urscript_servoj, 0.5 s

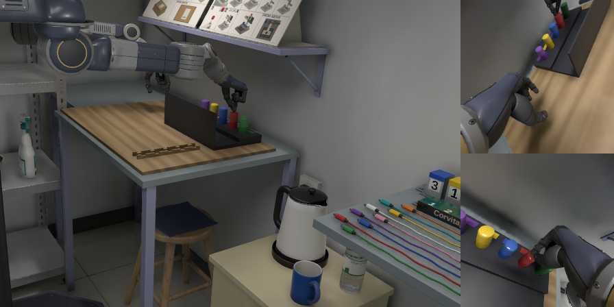R joints -2 84 -93 46 50 -55 60, 703 46 953, 15 2 -99, 99 5 15, 0, tips 12 47 122, 21 51 126, 6 44 66, -10 41 59, -21 40 54. L joints 69 87 -95 75 107 -51 -31, 555 375 950, 0 0 -100, -87 50 0, 29, tips 15 -16 124, 15 -78 126, 6 -43 74, -10 -40 66, -21 -39 59. Torso joints 577. Base. Camera -171 -1325 1368, 51 79 -34, 86 -51 8
servoj([-0.0419, 1.4726, -1.6168, 0.8013, 0.8691, -0.9563, 1.0463]) # right
rq_move(255) # right
set_thumb([0.012, 0.047, 0.122]) # right
set_index([0.021, 0.051, 0.126]) # right
set_middle([0.006, 0.044, 0.066]) # right
set_ring([-0.010, 0.041, 0.059]) # right
set_little([-0.021, 0.040, 0.054]) # right
servoj([1.1995, 1.5202, -1.6560, 1.3066, 1.8595, -0.8934, -0.5395]) # left
rq_move(177) # left
set_thumb([0.015, -0.016, 0.124]) # left
set_index([0.015, -0.078, 0.126]) # left
set_middle([0.006, -0.043, 0.074]) # left
set_ring([-0.010, -0.040, 0.066]) # left
set_little([-0.021, -0.039, 0.059]) # left
set_torso([0.577])
set_base([0.000, 0.000, 0.0000])

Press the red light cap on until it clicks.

servoj([-0.0952, 1.5068, -1.6029, 0.7715, 0.8974, -1.0048, 1.0357]) # right
rq_move(254) # right
set_thumb([0.016, 0.054, 0.120]) # right
set_index([0.019, 0.039, 0.121]) # right
set_middle([0.006, 0.045, 0.063]) # right
set_ring([-0.011, 0.043, 0.056]) # right
set_little([-0.021, 0.041, 0.051]) # right
servoj([1.2092, 1.5210, -1.6554, 1.3178, 1.8586, -0.8914, -0.5383]) # left
rq_move(176) # left
set_index([0.015, -0.077, 0.125]) # left
set_ring([-0.010, -0.041, 0.065]) # left
set_little([-0.022, -0.039, 0.059]) # left
set_base([0.000, 0.000, 0.0003])
